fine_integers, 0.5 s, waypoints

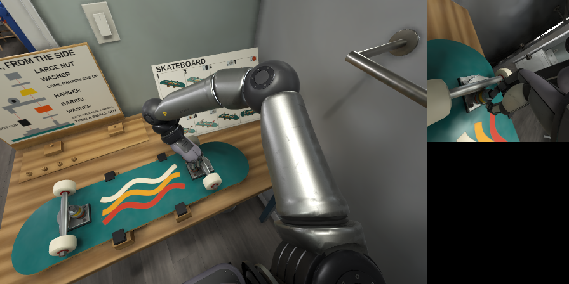R 434 -112 120, 2 0 -100, -87 -50 -1, 6, tips 8 17 104, 17 33 95, 6 37 60, -8 33 54. Base. Head -25 52. Camera 118 -32 637, 56 -26 -79, -42 -91 0
43425,-11209,12046,-27110,15700,-204,553,830,1668,10363,1680,3261,9462,563,3701,6020,-807,3337,5386,0,0,0,-4350,9059

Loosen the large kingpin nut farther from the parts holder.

43290,-11321,11392,-27170,15757,-91,0,1436,3398,9816,1549,4248,9863,564,3702,6043,-806,3342,5412,22,-11,-5,-4348,9056
